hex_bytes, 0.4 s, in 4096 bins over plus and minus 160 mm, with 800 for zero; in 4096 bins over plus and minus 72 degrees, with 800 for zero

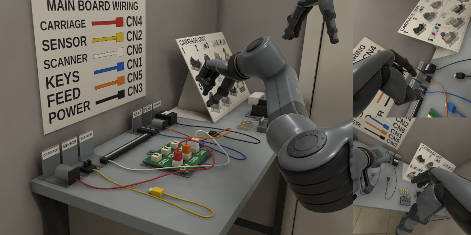R 325 69 876, 0 100 0, -65 0 76, 96, tips 17 -13 122, 29 106 124, 6 107 125, -18 107 121. L 87 233 912, -43 86 27, 32 42 -85, 17, tips 17 -23 123, 26 -70 124, 6 -43 75, -13 -40 67. Base. Camera 378, 1 31 95, 100 -3 0

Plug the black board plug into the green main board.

800800800800800800000800800800800800800800800800800800800A926B99608C06AEA7AD18800800800800800800800800800800800800800800800
